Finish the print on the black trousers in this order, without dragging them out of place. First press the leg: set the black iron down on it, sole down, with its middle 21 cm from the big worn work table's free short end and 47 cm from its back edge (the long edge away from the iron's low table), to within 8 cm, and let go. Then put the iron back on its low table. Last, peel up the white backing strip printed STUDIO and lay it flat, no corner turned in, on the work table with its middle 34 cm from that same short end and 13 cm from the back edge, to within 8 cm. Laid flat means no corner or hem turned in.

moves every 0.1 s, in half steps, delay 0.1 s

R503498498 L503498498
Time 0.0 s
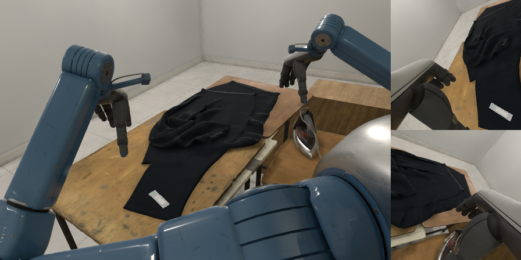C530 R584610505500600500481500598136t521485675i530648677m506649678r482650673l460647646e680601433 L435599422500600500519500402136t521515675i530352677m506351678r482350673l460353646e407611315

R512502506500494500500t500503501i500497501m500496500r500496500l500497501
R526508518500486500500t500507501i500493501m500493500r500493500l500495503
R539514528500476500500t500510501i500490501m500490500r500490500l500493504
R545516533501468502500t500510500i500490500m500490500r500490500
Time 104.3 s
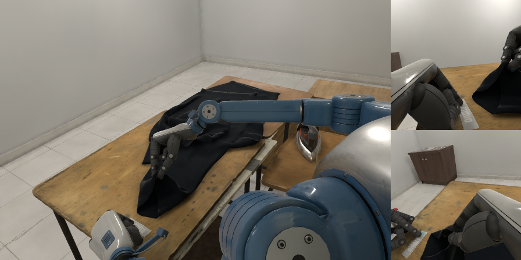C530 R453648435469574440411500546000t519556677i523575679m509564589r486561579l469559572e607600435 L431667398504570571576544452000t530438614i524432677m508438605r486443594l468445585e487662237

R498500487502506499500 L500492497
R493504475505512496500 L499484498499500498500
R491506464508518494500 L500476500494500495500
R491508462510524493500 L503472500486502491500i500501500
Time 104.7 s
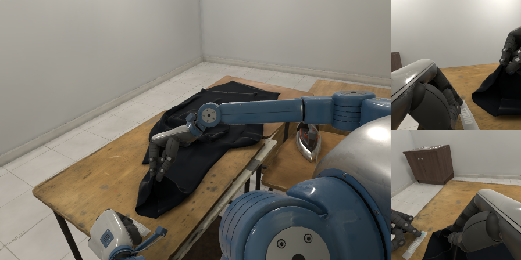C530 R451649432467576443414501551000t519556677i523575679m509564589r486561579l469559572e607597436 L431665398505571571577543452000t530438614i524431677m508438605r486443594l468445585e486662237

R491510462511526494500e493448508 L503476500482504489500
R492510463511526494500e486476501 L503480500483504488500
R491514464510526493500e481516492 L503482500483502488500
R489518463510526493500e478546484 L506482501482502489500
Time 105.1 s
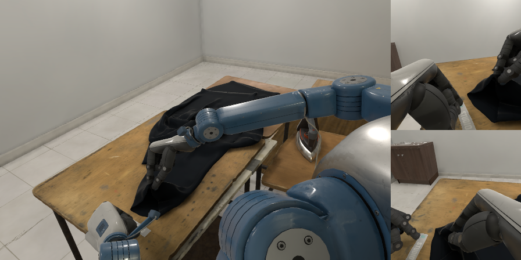C530 R449652425462581455424501566000t519556677i523575679m509564589r486561579l469559572e607588438 L432661398512577562579530447000t530438614i524432677m508438605r486443594l468445585e474659239

R491524469508522494500e479566479 L507484500480504487500
R493530475508518497500e479572476 L509486498480504487500
R496536485505512496500e485564476 L509486498480504487500
R499538488e488548481 L512488499480504487500
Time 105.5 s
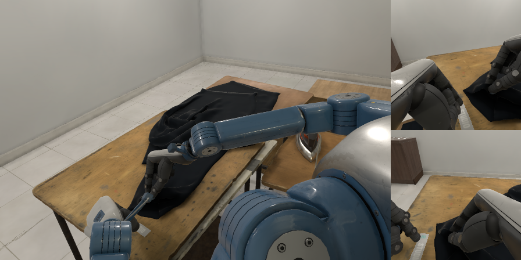C530 R447657420459584466435499576000t519556677i523575679m509564589r486561579l469559572e604599434 L433659398521583551580515442000t530438614i524432677m508438605r486443594l468445585e461654243

R500536493e490530487 L513490498483504488500
R501530494e494518492 L515492496484504489500
R502518496 L510492497490502493500
hold
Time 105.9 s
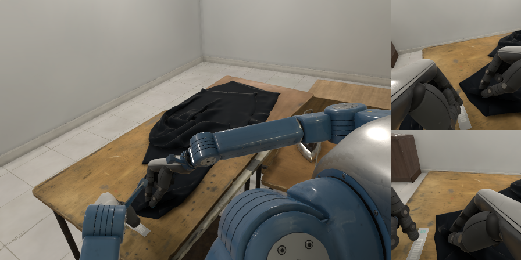C530 R446665419459585466436500577000t519556677i523575679m509564589r486561579l469559572e603606432 L436658397529586541580501440000t530438614i524432677m508438605r486443594l468445585e450650248

hold
hold
R502498499
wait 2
R503498500
hold
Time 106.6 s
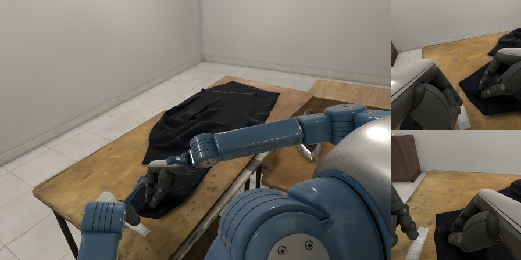C530 R446665419459585466436500577000t519556677i523575679m509564589r486561579l469559572e603607432 L436658397530587540580500440000t530438614i524432677m508438605r486443594l468445585e448649249

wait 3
Lt500500501i500499501
Lt499500516i498484504
Lt496516547i496459506
Lt493553559i497434501l501500500
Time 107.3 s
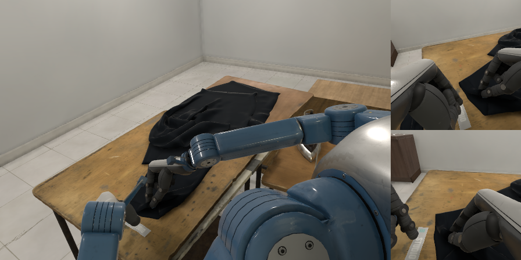C530 R447666419459585466436500577000t519556677i523575679m509564589r486561579l469559572e603607432 L436658397530587540580500440000t530437619i524428678m508438605r486443594l468445585e448649249

Lt494569541i498439495
Lt496556513i501463493l501500500
Lt499529498i501482495
Lt499512497
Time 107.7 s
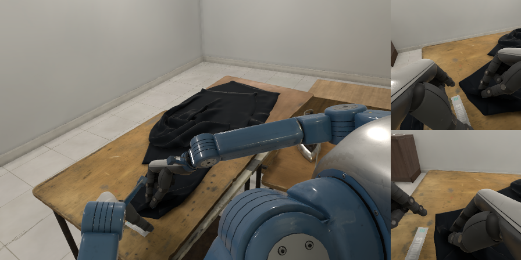C530 R447666419459585466436500577000t519556677i523575679m509564589r486561579l469559572e603607432 L436658397530587540580500440083t522504678i521361679m508438605r486443594l469445585e448649249

Lt500505499
hold
hold
hold
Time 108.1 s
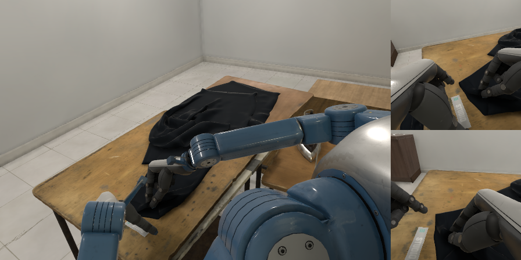C530 R447666419459585466436500577000t519556677i523575679m509564589r486561579l469559572e603607432 L436658397530587540580500440098t522516675i522356678m508438605r486443594l469445585e448649249

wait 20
R502500499t504514495i503486495m500499501r500500501 Lt500493501i500502500
R502504499t503510497i501491497m500501504r500500504l500500503 Lt500489501i500505500
R503502498500498500500t503501499i500501499m500499508r500495508l501497508 Lt500488501i500507500
R503500498500496500500t502495500i498509500m500497512r500497512 Lt499489500i499505498
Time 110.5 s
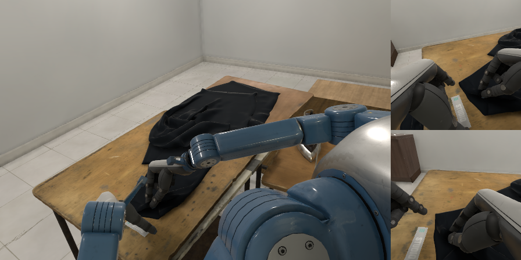C530 R447666420459585466436500577000t519555677i524575679m509564590r486561581l469559573e603607432 L436658397530587540580500440087t522508676i522363680m508438605r486443594l469445585e448649249

R504500499501494502500t503490500i499513500m500499507l500499504 Lt499490500
R503498498501492502500t501485500i498515499m500500503l500500502 Lt500490500i500505499
R505498496500492500500t501482499i499512499m499500503r500500502l500500502 Lt500490500i500507500
R504498499502490499500t500481499i499510500m499500503l500500502e498506497 Lt500489500i500510500
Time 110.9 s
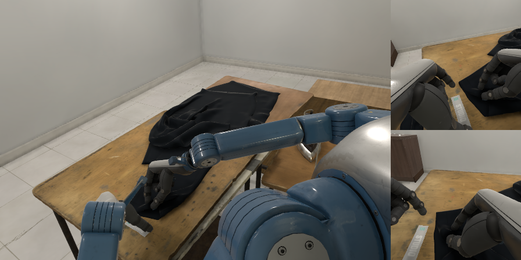C530 R447666419460585465433499574006t522547676i522587678m509563601r486557593l469557581e603606432 L436658397530587540580500440070t521495677i521369678m508438605r486443594l469445585e448649249

R504498499502490499500t500481499i500509501m500500503l501500502 Lt500489500i500511500
R504498499500490500500t499487500i499510501m500500502e499512496 Lt500490500i500511500
R504496499500490500500t499488500i499513500l501499501e500508497 Lt500490500i500510500
R504498499500490500500t499494501i499512500l500499501e497500500 Lt500491500i500510500
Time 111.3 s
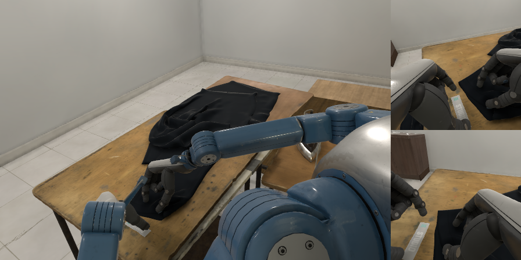C530 R447666419464585463428499569035t522525675i522600678m509562605r486557594l470556583e604607432 L436658397530587540580500440049t521481677i521383678m508438605r486443594l469445585e448649249

R504498499500490500500t499494501i500513500l500499501 Lt500491500i500510500
R504498499500488500500 Lt500491500i500511500
R506498498502488499500t499497500i500505499 Lt500491500i500511500
R504498499502488499500t499498500 Lt500498499i500504499l501499499
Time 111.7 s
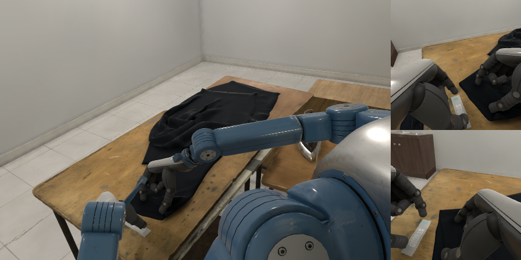C530 R448666419467585460422499563048t522518676i521614678m509562605r486557594l469555584e604606432 L436658397530587540580500440031t521470677i521396678m509439605r486443594l469445585e448649249

R503498498501488502500i500499500 Lt501487497i501514497m500500497r500500497l501499497
R503496498501490502500t499504500i500497500 Lt500499500i499502500m500499500r501500500l501500500
R504498499500490500500t500510500i501493500m500500497r500500497l501501498 Lt500500501i499500501r500500501
R504498499500490500500t500514499i501489499m500499495r500500496l501501496 Lt500497500i500504500m500500501r500500501l501500500
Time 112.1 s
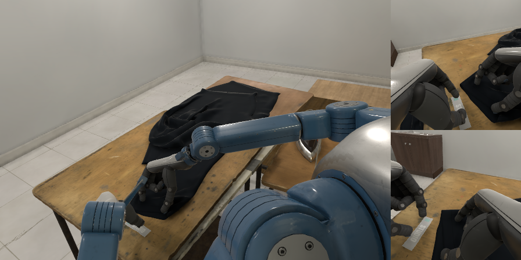C530 R449666419470586458417499556049t522518676i521614678m509562605r486557594l470555584e603604433 L436658397530587540580500440015t522459675i522407677m509439603r486443592l470444583e448649249

R504498499500490500500r500500496 Lt502482496i503518496m500500496r500500496l500499497
R505496496503490500500i500495500m500500495r500500496l501501496e492494499 Lt500498500i500502500m500500501r500500501l500499500
R503496498503492500500m500500496r500500496l501501497 Lt499508502i498492502r500500502l500500502
R504496499500492500500t499501501m500500496r500501496l500501497 Li498489502
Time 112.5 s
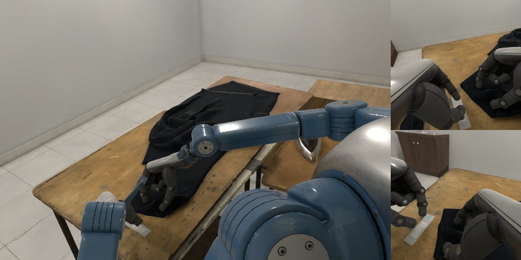C530 R449666419474586457413499550030t523531676i522604677m509562600r486557589l470557580e603603433 L436658397530587540580500440003t523451674i523416676m509438602r486443591l470444583e448649249

R504498499500494500500t498494501i499504501m500500508r500500506l499500504
R504494499500494500500t498488501i499507501l499500505
R505482496502498499500t499485500i500509500 L504500499497500502500
R504468499t499487500i500506500l500500502 L504504499494500505500
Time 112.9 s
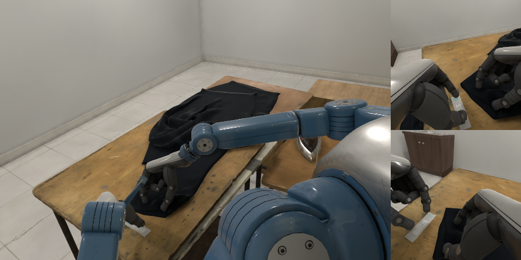C530 R450666419476587456411499546036t522527676i521607678m509561604r486557592l469557581e602603433 L436658397530587540580500440020t521463677i522405678m509438605r486443594l470444585e448649249

R505448504504502499500t500496500l501499501 L506504501492500506500
R507436510505504496500t500502500e497452512 L504504502490500507500
R511424522508506494500l501499501e499434516 L504504502489500508500
R517418535510508493500t500503500 L506504501489500508500
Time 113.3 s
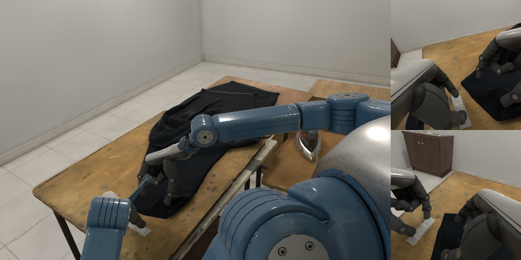C530 R451657420477588458412499547049t521517676i521613678m509562606r486557593l470556583e603597435 L437659397526590535580500440020t521463677i522405678m509438605r486443594l470444585e445648252

R522416549511508494500 L504504502489500508500
R524418552511508494500 L507504502486500508500e461478527
R524426552510508493500 L504504502487500510500
R519434546508506494500 L504504502489500508500
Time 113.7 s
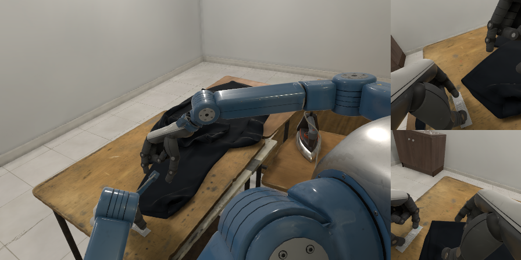C530 R455641430478592467415499553046t521520676i521613678m509562606r486557594l470556584e606583438 L437661397521594527580500440020t521463677i522405678m509438605r486443594l470444585e439645256

R516446538506504495500 L503506500492500506500
R513458528505502496500e498470501 L503504500494500505500
R509476516e500480500 L503502500495500504500
R505490504
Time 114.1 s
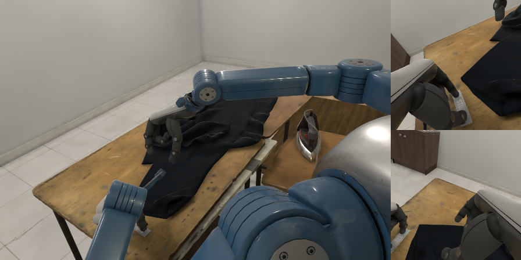C530 R458630439480594472417499556046t521520676i521613678m509562606r486557594l470556584e608574440 L437663397516596521580500440020t521463677i522405678m509438605r486443594l470444585e434642260

L503498498
hold
Lm499500500
hold
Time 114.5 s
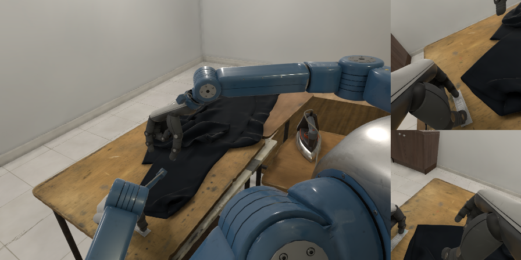C530 R458629440481594472417500556046t521520676i521613678m509562606r486557594l470556584e608573440 L437663397516597520580500440020t521463677i522405678m509438605r486443594l470444585e433642261

L503498500
R503498498 Li500499500
L503498500
Li500499500
hold
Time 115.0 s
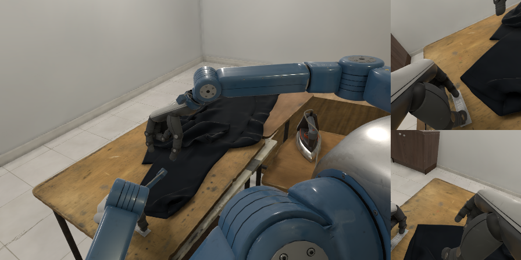C530 R458629440481594472417500556046t521520676i521613678m509562606r486557594l470556584e608573440 L437663398516597520580500440021t521463677i522405678m508438606r486443594l470444585e433642261

hold
L503498498t500501500i500499500m499500500
L503502498
L502504499
L502504499i500499500m499500500
L502502499
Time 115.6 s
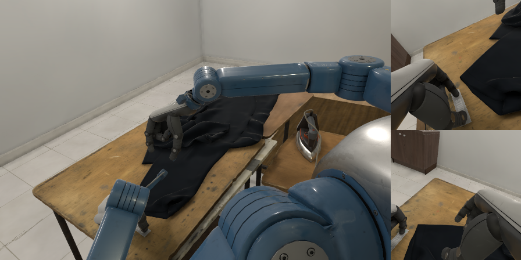C530 R458629440481594472417500556046t521520676i521613678m509562606r486557594l470556584e608573440 L437664397516597520580500440022t521464677i523404678m507438606r486443594l470444585e434642261

L503502498i500499500m499500500
L502498499i500499500
Lt501500500
Li501499500
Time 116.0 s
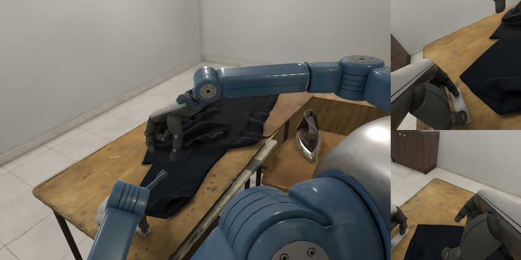C530 R458629440481594472417500556046t521520676i521613678m509562606r486557594l470556584e608573440 L437665398516597520580499440022t521464677i524404678m507438606r486443594l470444585e434642261

hold
Lm499500500
Li501500501
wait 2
Lt500497500i499501499
Lt500495500i499504499
Lt500495500
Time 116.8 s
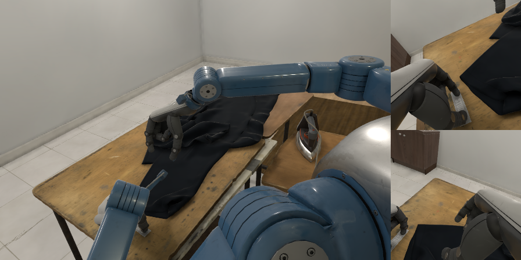C530 R458629440481594472417500556046t521520676i521613678m509562606r486557594l470556584e608573440 L437665398516597520580499440021t522463677i526404678m506438606r486443594l470444585e434642261

Lt500495500i499502500
Lt499495500i499502500
hold
Lt500495500i500503500m499500500
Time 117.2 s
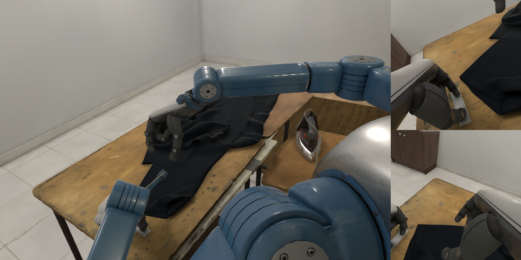C530 R458629440481594472417500556046t521520676i521613678m509562606r486557594l470556584e608573440 L437665398516597520580499440014t522457677i525405678m506438605r486443594l470444585e434642261

Lt500495500
Lt500495500i500503500
Lt499495500i500503500
Lt500494500i501503500m499499501
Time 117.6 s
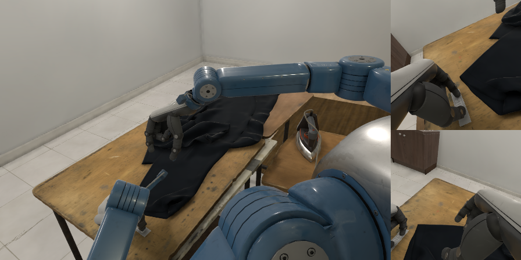C530 R458629440481594472417500556046t521520676i521613678m509562606r486557594l470556584e608573440 L437665398516597520580499440008t522452677i526407678m505439605r486443594l470444585e434642261

Lt500494499i500504499m500499501
Lt499494499i498503499m501499501
Lt499495500m502500501
Li498501500
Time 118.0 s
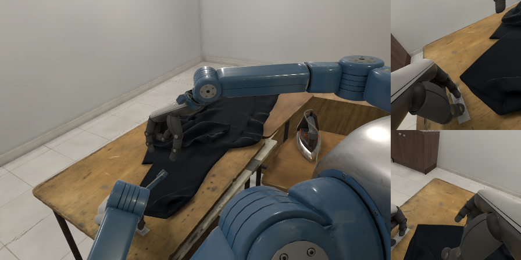C530 R458629440481594472417500556046t521520676i521613678m509562606r486557594l470556584e608573440 L437665398516597520580499440000t522445677i526410678m506438605r486443594l470444585e434642261

Lt500496500i498502500m501500500
Lt500494499
Li499503500m501500500
Lt500496500i499504500
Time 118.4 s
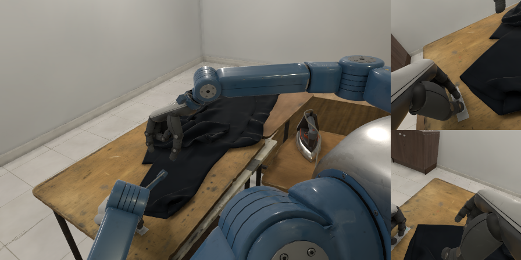C530 R458629440481594472417500556046t521520676i521613678m509562606r486557594l470556584e608573440 L437665398516597520580500440000t522440677i524411678m507439605r486443594l470444585e434642261

Li499504500
Lt500498500i500504500
L502500499i500504500m501499500
Li500505500
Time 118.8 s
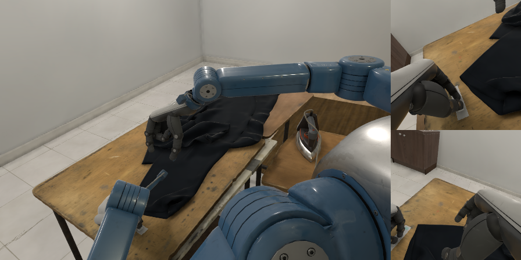C530 R458629440481594472417500556046t521520676i521613678m509562606r486557594l470556584e608573440 L437665398516597520580500440000t522437677i523416678m508439605r486443594l470444585e434642261

Li500505500
Li500505500
Li500506500
Li501507500
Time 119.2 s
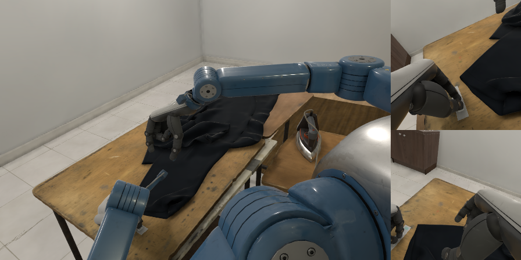C530 R458629440481594472417500556046t521520676i521613678m509562606r486557594l470556584e608573440 L437665398515597521580500440000t522438677i523419679m509438605r486443594l470444585e434642261

Li501508499
Li501509498
R508496501 L503500498t500494498i501509497m500500499r500500499l500500499
R524492509500502500500 L503498498t500490497i502512496m500500496r500500496l501500496
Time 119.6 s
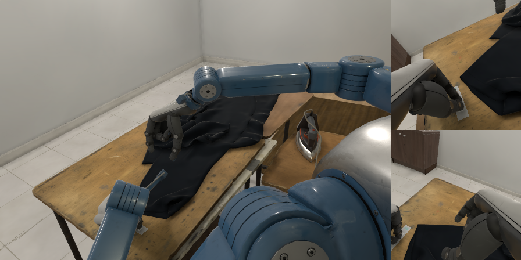C530 R458629440481594472417500556046t521520676i521613678m509562606r486557594l470556584e608573440 L437665398515597521580500440000t522440677i523423679m509438605r486443594l470444585e434642261

R544488519502504499500 L503494498r500500497l501500497
R562482528503508498500 L503492498t500502499i500501499m500501498l501500499
R577478535503510498500e558478514 L502490499t501513500i499487500m500501502r500500502l500500502
R589476541504512495500 L500490500498500501500t500526500i498476500m500500503r500500503l500500503
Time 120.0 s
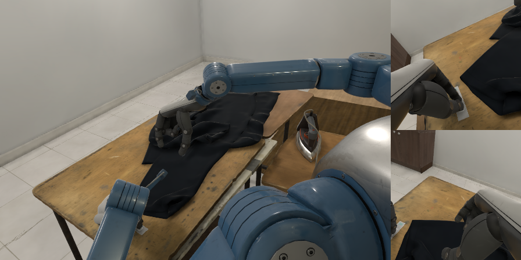C530 R468627445480595474419499559046t521520676i521613678m509562606r486557594l470556584e615572442 L437664397516597520580500440000t521441677i523423679m509438602r486443591l470444582e434642261

R597476545505514494500 L501490502495502504500t500525500i499480501m500500503
R598474546504516492500 L501494504492502506500t499516499i499487499
R598474546506516491500e572468503 L499496506490500507500
R598474546506518491500e570462500 L498496507489500508500
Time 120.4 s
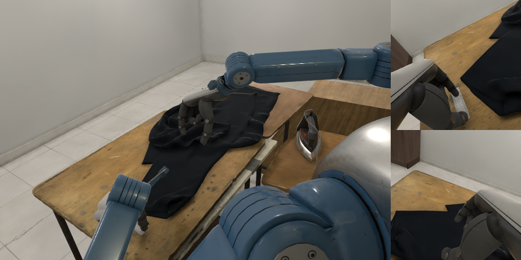C530 R487622455481596480427499568046t521520676i521613678m509562606r486557594l470556584e632566444 L437663398513598517580500440027t521467677i522400679m509438605r486443594l470444585e431641263

R598474544506518491500 L498496504490502510500t500501500
R598474546504516492500 L498496504488502511500
R595476543504514492500 L498496504487500510500
R590478542504512492500e561476491 L498496507487500510500
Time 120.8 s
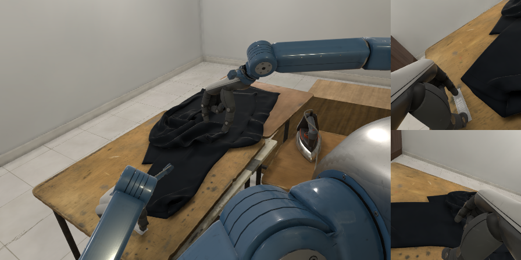C530 R507617465483598486436499577046t521520676i521613678m509562606r486557594l470556584e648560444 L436663399506599509580501440029t521469676i521399678m509438605r486443594l470444585e425637270

R578478536504510495500 L499498506489500508500
R563482530502506496500 L498500504490500507500
R546488521502504496500 L500500503494502505500t500501500i500498500
R524492509
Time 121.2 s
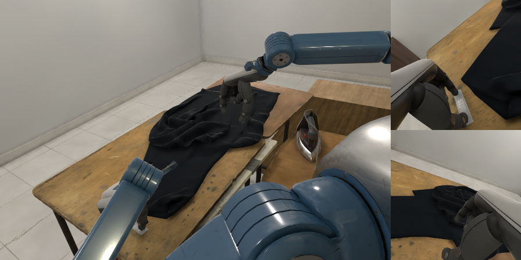C530 R522614473485598490441499581046t521520676i521613678m509562606r486557594l470556584e661557442 L435663400500600501580500440029t521469676i521399678m509438605r486443594l470444585e420633277

R508496501 Li500499500
L500498497
hold
hold
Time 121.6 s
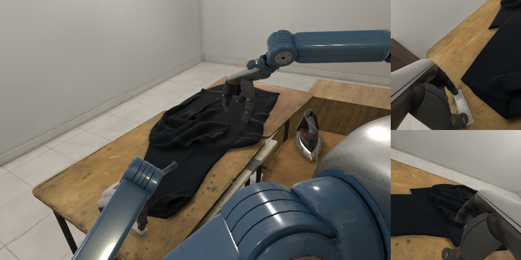C530 R524614474486598490441499581046t521520676i521613678m509562606r486557594l470556584e663556441 L435663400500600500579500439031t521469676i522397678m509438605r486443594l470444585e420632278

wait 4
L500496497
hold
hold
hold
R504498499 L502498499
L502500499
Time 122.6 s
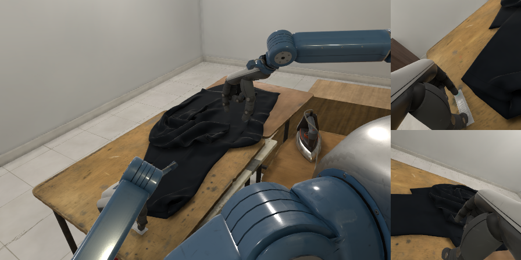C530 R524614474486599490441500581046t521520676i521613678m509562606r486557594l470556584e663556441 L434663400500600501579500439031t521469676i522397678m509438605r486443594l470444585e420632278

L502504499e496496505
L502506499
L500504497
L502504496
